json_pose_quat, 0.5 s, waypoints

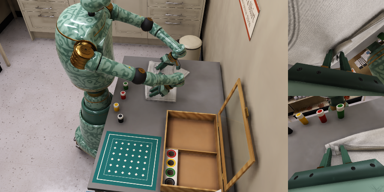R 395 -61 23, -77 0 -64, 0 100 0, 28. L 426 190 26, -64 -1 -77, -65 -53 55, 23. Base. Camera 498 -1273 1261, -9 69 -72, 99 11 -1
{"right": {"position": [0.395, -0.061, 0.023], "rotation": [0.423, 0.000, -0.906, 0.001], "gripper": 0.028}, "left": {"position": [0.426, 0.190, 0.026], "rotation": [0.169, 0.824, -0.452, -0.296], "gripper": 0.023}, "base": [0.000, 0.000, 0.000]}

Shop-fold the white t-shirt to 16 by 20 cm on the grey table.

{"right": {"position": [0.404, -0.071, 0.027], "rotation": [0.375, 0.000, -0.927, 0.002], "gripper": 0.038}, "left": {"position": [0.447, 0.190, 0.028], "rotation": [0.145, 0.838, -0.460, -0.253], "gripper": 0.030}}
